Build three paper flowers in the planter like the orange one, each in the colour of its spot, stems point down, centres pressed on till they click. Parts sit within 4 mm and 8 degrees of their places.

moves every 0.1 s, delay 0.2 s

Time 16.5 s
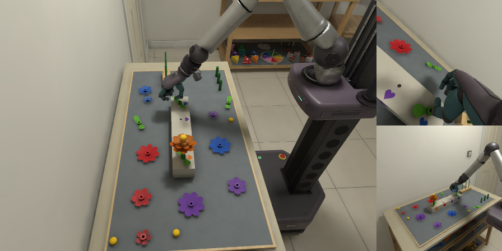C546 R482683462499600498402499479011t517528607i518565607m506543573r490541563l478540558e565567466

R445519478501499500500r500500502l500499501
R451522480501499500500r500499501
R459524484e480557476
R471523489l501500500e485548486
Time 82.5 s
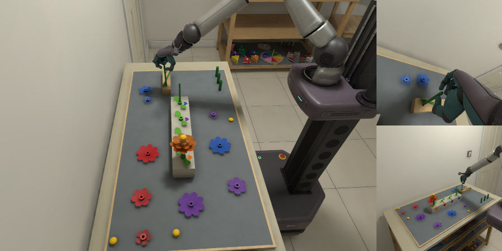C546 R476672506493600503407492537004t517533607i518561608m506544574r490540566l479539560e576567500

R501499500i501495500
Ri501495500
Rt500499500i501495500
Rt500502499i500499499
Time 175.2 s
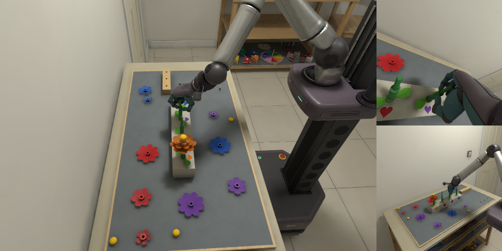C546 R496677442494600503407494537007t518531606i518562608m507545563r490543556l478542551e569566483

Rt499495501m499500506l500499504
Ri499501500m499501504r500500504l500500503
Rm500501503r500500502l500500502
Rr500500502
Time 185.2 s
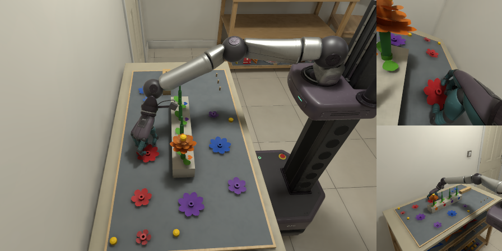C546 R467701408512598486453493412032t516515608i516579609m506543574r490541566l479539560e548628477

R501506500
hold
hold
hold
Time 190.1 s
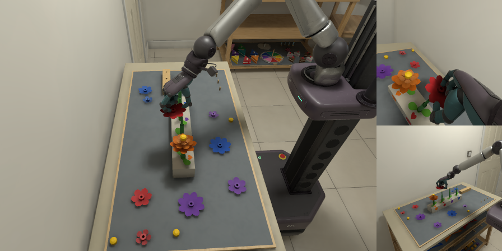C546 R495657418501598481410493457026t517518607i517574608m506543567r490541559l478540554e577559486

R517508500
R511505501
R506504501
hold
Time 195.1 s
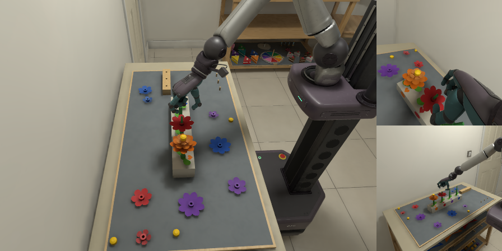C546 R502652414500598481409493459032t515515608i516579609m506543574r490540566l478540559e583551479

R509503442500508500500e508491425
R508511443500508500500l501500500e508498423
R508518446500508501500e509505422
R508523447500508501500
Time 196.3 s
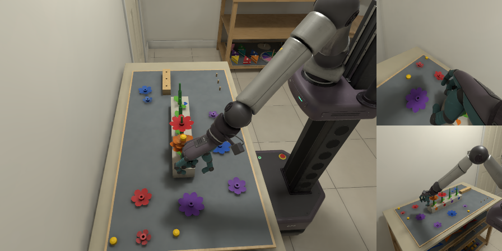C546 R509676359496598482401493486032t515515608i516579609m506543574r490540566l479539559e594568404

R503540490
R502532495
R501521499
R501512500
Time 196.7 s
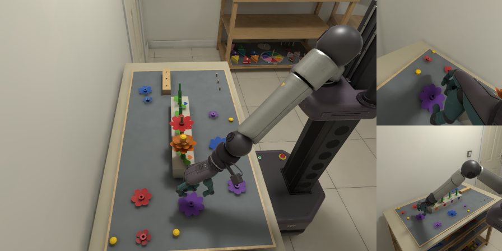C546 R510691352495598483401493489032t515515608i516579609m506543574r490540566l479539559e596580394

R501505501
R501502501
hold
hold
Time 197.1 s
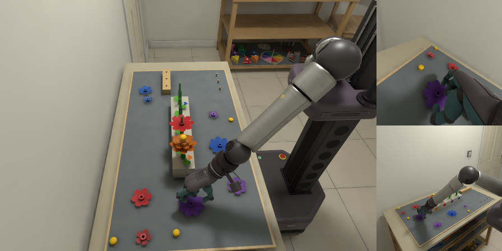C546 R510698352495598482401493490032t515515608i516579609m506543574r490540566l479539559e596586390

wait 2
R501504502500501500500
R502509503
R502513503
R501513502499500500500
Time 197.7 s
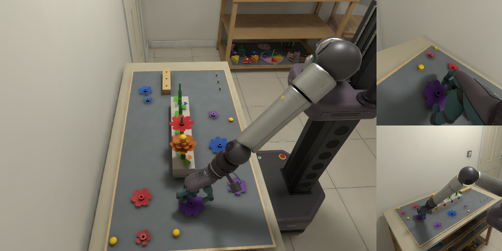C546 R510699352494598483401493490032t515515608i516579609m506543574r490540566l479539559e596587389

R501510501
R501506501
hold
R501500501
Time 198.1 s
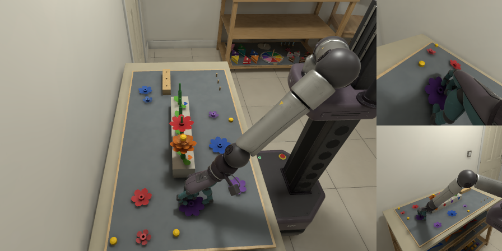C546 R510703352495598482401493491032t515515608i516579609m506543574r490540566l479539559e597590388

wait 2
Rt501504499i501495499
R501500501500500500500
Rt501504499
Rt500499500i500499499
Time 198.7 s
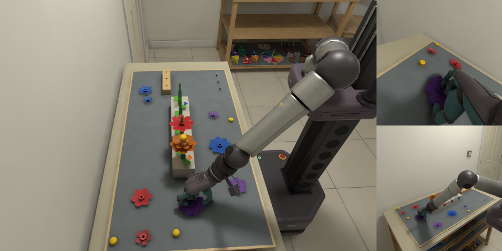C546 R510704352495598482401493491027t516517607i516576608m506543574r490540566l479539559e597591388

Rt500501500i500497499m500500498r500500498l500500499
Rm500500497r500500497l500500497
Rt500504499i500496499m500500497
R501500501m500500497r500500497l501500498
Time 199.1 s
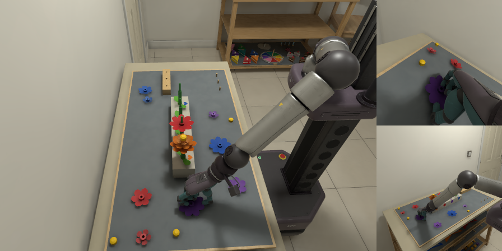C546 R510704352495598482401493490027t516517607i516575607m506543572r490540564l479539558e597591388

Ri500496500m500500497r500500497l501501498
Rm500500497l500501498
R500499501m500500497r500501498
R500497501
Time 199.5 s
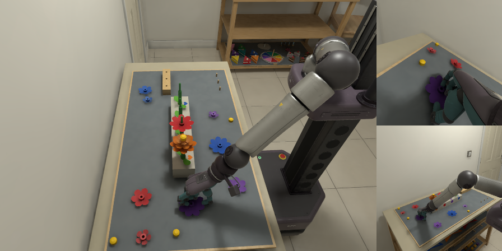C546 R510704352495598482401493490026t516518607i516575608m506543569r490540561l479540555e597591388

R501494501
R501492500
R501485501
R501476501
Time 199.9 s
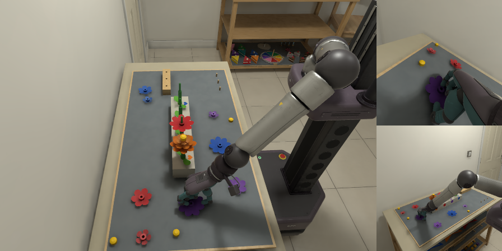C546 R510702352495598482401493490026t516518607i516575608m506543567r490541560l478540554e597590388

R500463503
R500451506500501500500
R499443511
R498438516500502500500e497451538
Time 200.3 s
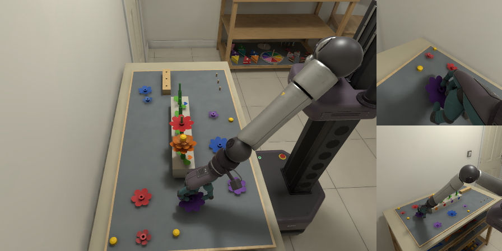C546 R510693352495598482401493491026t516518607i516575608m506543567r490541560l478540554e597584391

R497438523500503500500
R495440531500504500500
R494446538500505500500
R493451545500505500500
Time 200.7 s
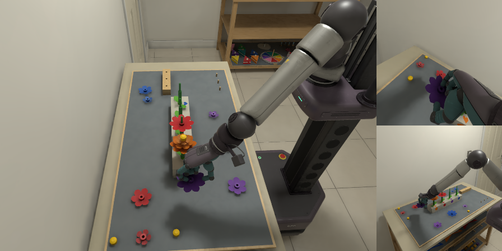C546 R508669360494598482400493495026t516518607i516575608m506543567r490541560l478540554e597562407

R492459551500506499500
R491466557500507499500i501495498m500501499r500501499l500500499
R491474561501508500500
R491480563501508500500
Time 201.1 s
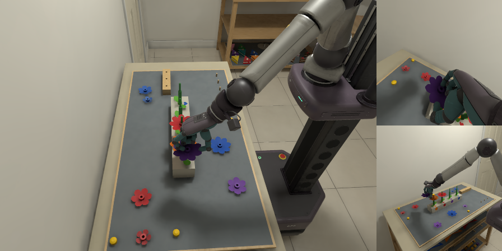C546 R506655375493598482400493501026t516518607i516575608m506543567r490541560l478540554e598553419

R490486564500509500500
R489492565500509500500
R489497566500509500500
R490501567500509500500
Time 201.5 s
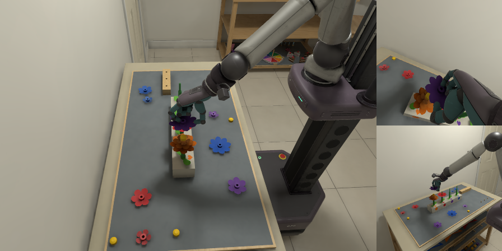C546 R502648398491598483401493512026t516518607i517574608m506544566r490542559l478540554e599546430

R490504567500508500500
R490507566500508500500
R490509562500508500500
R491511557501508500500
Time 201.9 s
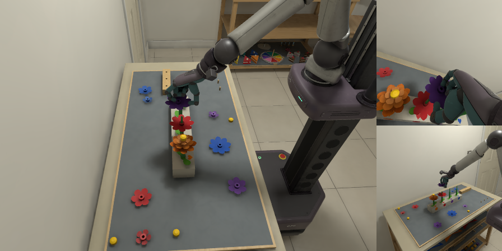C546 R497649425489598485403493523026t516518607i517574608m506544566r490542559l478540554e597544440

R493510547501507500500
R495508536
R497505524500503501500
R499503516
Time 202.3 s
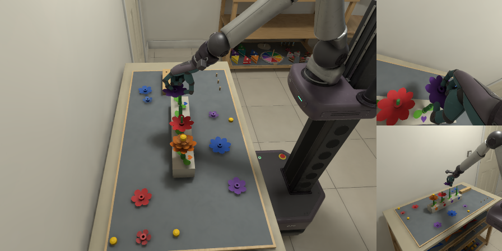C546 R494653442488598486405493531026t516518607i517574608m506544566r490542559l478540554e592545445

R500502511500502500500
R500501507
R500501504
R500500502
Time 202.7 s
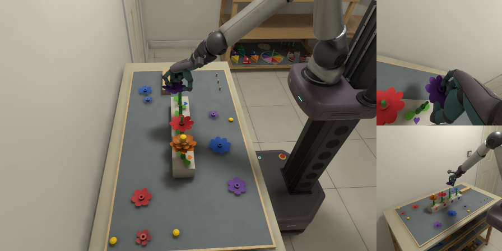C546 R493654447488598486406493533026t516518607i517574608m506544566r490542559l478540554e591546446

hold
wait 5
R505503497
R510507492
R513510488
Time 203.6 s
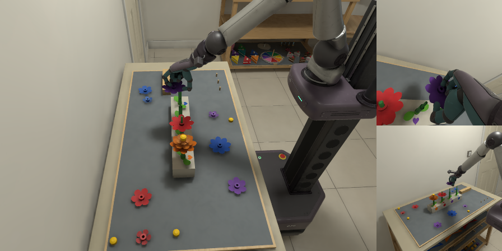C546 R493654447488598486406493534026t516518607i517574608m506544566r490542559l478540554e591546446

R514510487
R513509488500501500500
R512508490
R508506494
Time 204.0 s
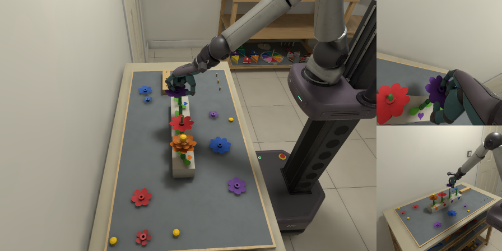C546 R497658443488598486406493534026t516518607i517574608m506544566r490542559l478540554e592547438

R504504497
hold
hold
hold
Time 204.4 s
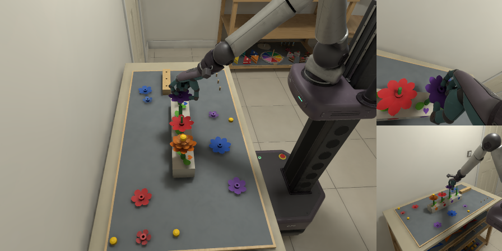C546 R499660440488598487406493534026t516518607i517574608m506544566r490542559l478540554e593548435

hold
R501501501
R501503501
R501505501
R501506502
R501506501
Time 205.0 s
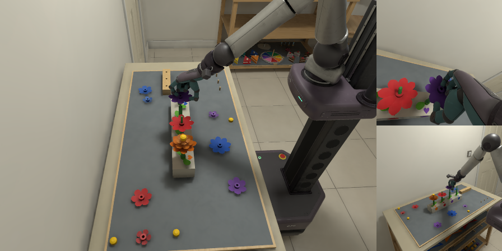C546 R499661440488598487406493534026t516518607i517574608m506544566r490542559l478540554e592548434

R501506501
R501506501
R501506501
R501506501
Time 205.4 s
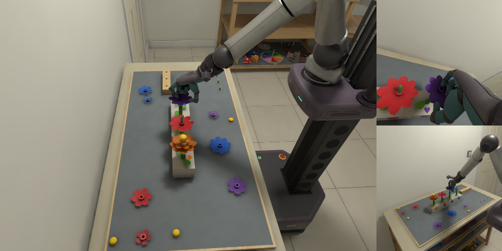C546 R499664441488598487406493534026t516518607i517574608m506544566r490542559l478540554e591550432

R501506501
R502506501
R502506501
R502506501
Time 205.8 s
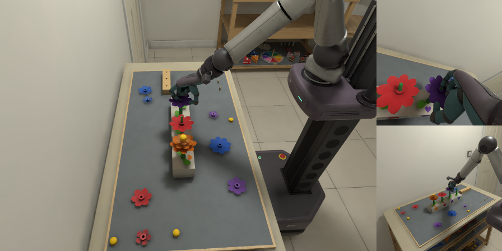C546 R499666441488598487406493534026t516518607i517574608m506544566r490542559l478540554e590551431

R501506501
R501506501
R501506501
R501506501
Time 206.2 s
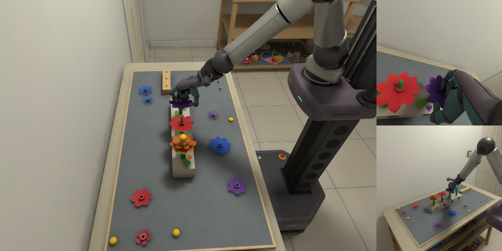C546 R500669441488598487406493534026t516518607i517574608m506544566r490542559l478540554e588553429

R501506501
R501506501
R501504501
hold
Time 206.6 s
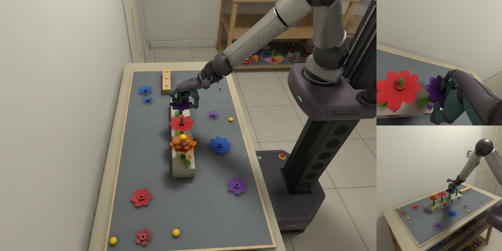C546 R500671441488598487406493534026t516518607i517574608m506544566r490542559l478540554e587554427

hold
hold
Rt500502499i500497499
Rt500501500i500499500
Rt499498500i500501500
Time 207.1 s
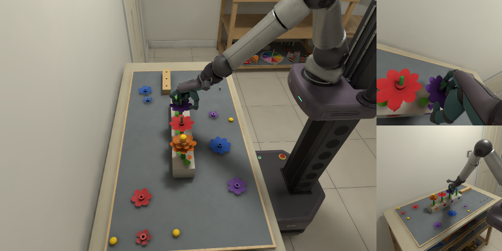C546 R500672441488598487406493534026t516518607i517574608m506544566r490542559l478540554e587555427

Rt499496502i500503500
Rt499496502i500503500
hold
Ri499502501m500499503r500500502l500500502
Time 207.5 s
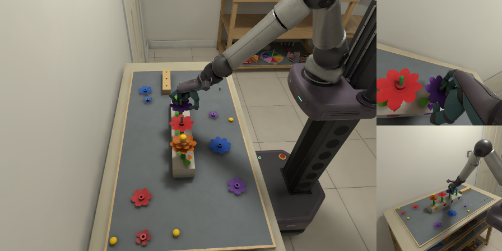C546 R500672441488598487406493534031t515515608i516577608m506544566r490542559l478540554e587555427

Rt500500499m500499505r500500503l500500503
R501498500m500500506r500501503
R501494501m500500505r500500502
R501489501r500500502l500500502
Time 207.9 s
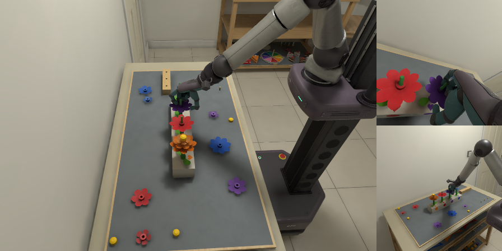C546 R500672441488598487406493534032t515514608i516579609m506543570r490542561l478540556e587555427

R501480501m500500502
R501471501r500500502
R502464500500499500500
R505464499500497500500r500499501l501499501
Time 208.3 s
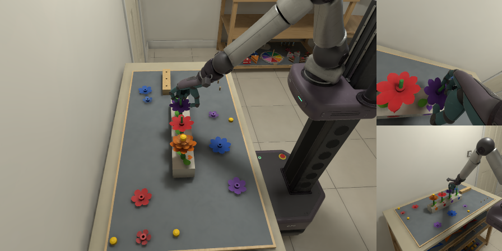C546 R500667441488598487406493534032t515514608i516579609m506544574r490542564l478540558e589553429

R511473496500494500500r500499501
R518485492500489500500
R525498487499485500500r500499501l500499501
R529508485499482500500
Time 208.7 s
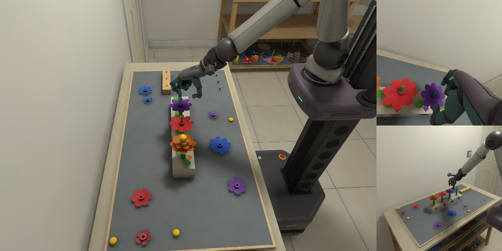C546 R503656439489598486404493528032t515514608i516579609m506544574r490541565l479539559e597544439

R533516483499480501500e503497506
R534522482500479501500e498501498
R536527481500478500500e493505492
R535531481500478500500
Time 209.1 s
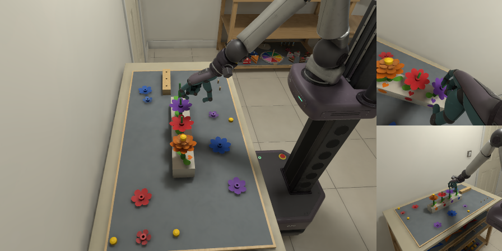C546 R512659434491598484401492508032t515514608i516579609m506544574r490540566l478539560e599542443

R535534481499478500500
R535537481499478500500
R535541482499479500500
R534544483500480500500
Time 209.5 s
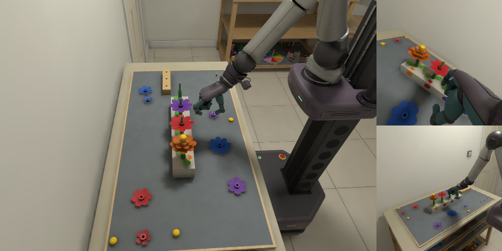C546 R526673425497598482403492477032t515514608i516579609m506544574r490540566l478539560e593546438

R529544485500482500500
R524542488499486500500
R516536492499490500500e473532482
R510528496499494500500e480527485
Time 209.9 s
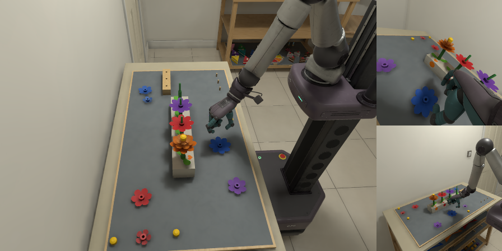C546 R537689419501598481411492455032t515514608i516579609m506544574r490540566l478539560e582557430

R505517498500497500500
R503509500
R501504501
R501502501
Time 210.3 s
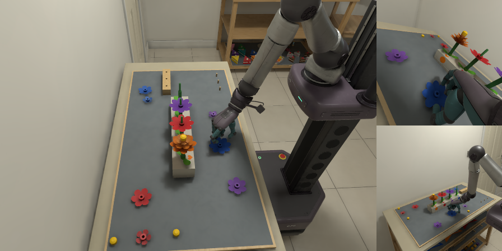C546 R540697418502598481414492450032t515514608i516579609m506544574r490540566l478539560e577564427

hold
hold
hold
R501504502
R502510502
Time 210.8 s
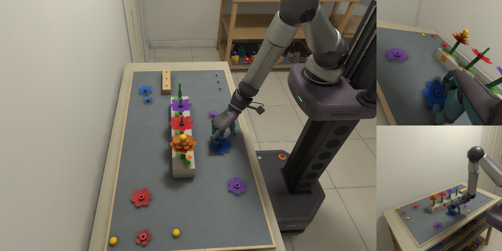C546 R540698418502598481414492450032t515514608i516579609m506544574r490540566l478539560e576565426

R502514502500500499500
R501513501
R501510501
R501506501
